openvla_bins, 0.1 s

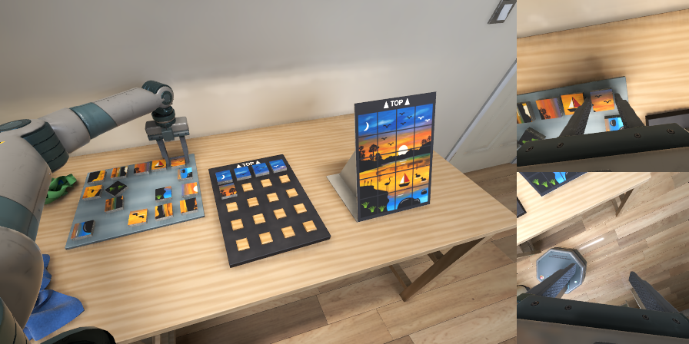R 538 172 306, 0 72 70, 96 20 -21, 128. L -298 -42 886, 0 72 69, 97 -18 19, 57. Base. Head 17 44. Camera 611, 0 -72 -70

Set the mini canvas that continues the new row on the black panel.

128 128 128 128 128 128 255 128 128 128 128 128 128 91 128 128 128 128 128
